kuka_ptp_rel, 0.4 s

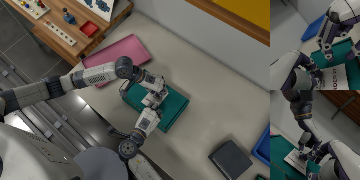R joints 20 51 -72 130 -44 -72 89, 458 -158 920, 65 -1 -76, 76 3 65, 26, tips 15 26 125, 24 67 125, 6 68 125, -10 40 66, -21 39 60. L joints 39 5 -49 81 55 -56 -27, 540 -138 896, 8 -25 -96, -30 92 -26, 2, tips 15 -38 124, 24 -55 125, 6 -55 125, -10 -40 66, -22 -39 60. Torso joints 752. Base. Camera 224 -277 1760, 29 26 -92, 56 -83 -6

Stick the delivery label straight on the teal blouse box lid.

R: PTP_REL {A1 2.02, A2 6.61, A3 2.92, A4 -0.79, A5 11.03, A6 8.13, A7 0.50}
L: PTP_REL {A1 0.08, A2 0.21, A3 0.07, A4 0.82, A5 -0.18, A6 -0.48, A7 0.63}
L: GRIP(8.6)
L: SET_thumb({thumb_x 0.0, thumb_y 0.0, thumb_z 1.0})
